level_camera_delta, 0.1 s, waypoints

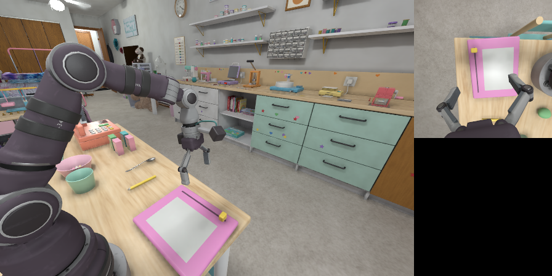R -23 260 339, 12 99 -12, -48 -5 -87, 92. Camera 419, 0 43 90, 100 0 0

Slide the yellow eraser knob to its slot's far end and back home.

R536556486478514462500
